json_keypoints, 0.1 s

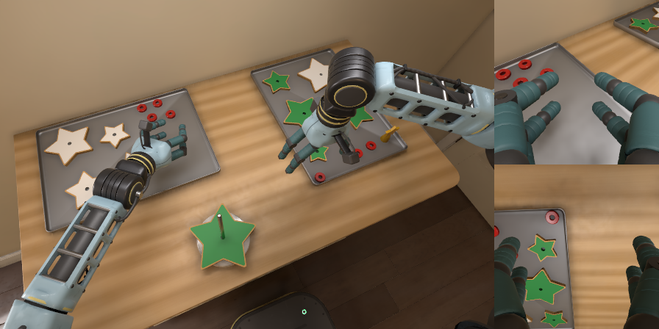R 485 -132 147, 0 0 -100, 0 100 0, 112, tips 19 -66 131, 19 66 131, -19 66 131, -19 -66 131. L 688 145 82, 72 -54 -44, -60 -80 1, 35, tips 19 26 131, 19 -26 131, -19 -26 131, -19 26 131. Base. Camera 270 129 668, 41 -19 -89, -37 -93 4
{"right": {"points": [484.8, -131.6, 266.5, 484.6, -197.7, 146.7, 484.7, -66.0, 146.4], "thumb": [18.6, -65.9, 131.2], "index": [18.6, 65.7, 131.2], "middle": [-18.6, 65.7, 131.2], "ring": [-18.6, -65.7, 131.2]}, "left": {"points": [601.7, 210.5, 134.4, 671.1, 123.1, 82.3, 704.4, 167.4, 81.8], "thumb": [18.6, 25.6, 130.9], "index": [18.6, -26.1, 131.0], "middle": [-18.6, -26.0, 131.2], "ring": [-18.6, 26.1, 131.3]}, "base": [0.0, 0.0, 0.000]}

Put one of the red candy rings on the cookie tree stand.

{"right": {"points": [484.9, -131.8, 266.5, 484.6, -197.7, 146.5, 484.7, -66.0, 146.4]}, "left": {"points": [645.6, 186.4, 128.1, 731.3, 114.7, 76.3, 755.2, 164.9, 76.2], "thumb": [18.6, 25.5, 131.1], "index": [18.6, -26.5, 131.1], "middle": [-18.6, -26.6, 131.4], "ring": [-18.6, 26.2, 131.4]}, "base": [-0.1, -0.1, 0.000]}
